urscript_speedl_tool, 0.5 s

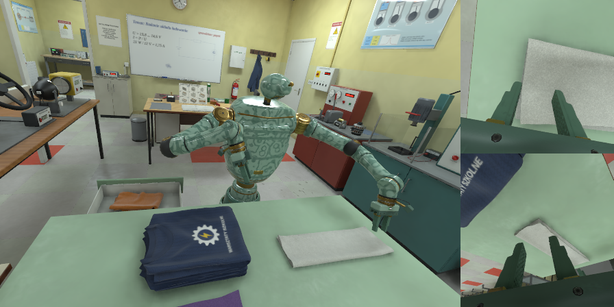R 129 439 741, 43 87 -24, 28 12 95, 33. L 765 610 708, -1 96 -29, -98 -7 -19, 43. Base. Camera 1459, 5 41 91, 99 -13 0

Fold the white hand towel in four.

speedl(in_tool([0.000, 0.000, 0.000, 0.00, 0.00, 0.00]), a=5) # right
rq_move(178) # right
speedl(in_tool([-0.021, -0.071, -0.012, 0.00, 0.00, 0.00]), a=5) # left
rq_move(155) # left
set_base([0.017, -0.073, -0.001])
